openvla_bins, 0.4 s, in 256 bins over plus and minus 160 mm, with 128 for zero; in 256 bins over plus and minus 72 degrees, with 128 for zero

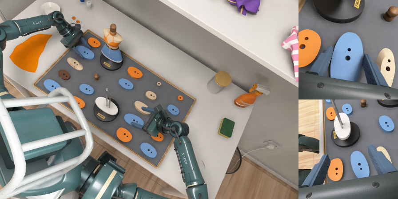R -44 75 958, -76 -19 62, 52 -75 41, 75. L -349 -260 1176, 48 61 63, -47 78 -41, 59. Base. Camera 1074, 18 -36 -92

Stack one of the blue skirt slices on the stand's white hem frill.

128 128 128 128 128 128 175 150 132 73 128 128 129 128 128 128 128
